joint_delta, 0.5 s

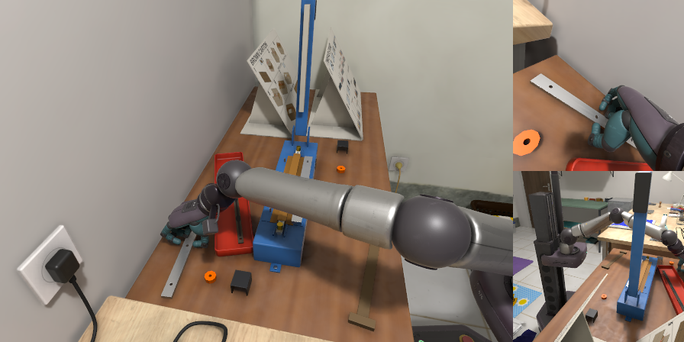R joints -9 66 -59 54 77 46 -39, 788 -160 4, 8 -1 -100, 99 -15 8, 16, tips 17 25 107, 17 69 108, 7 43 74, -10 40 66, -22 39 60. Torso joints 516. Base. Camera 607 360 596, 1 -81 -59, -100 1 -4

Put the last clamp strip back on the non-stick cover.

R499504506506504489495496t501505500i501495500m500500499r500500500l500500500 B500500500
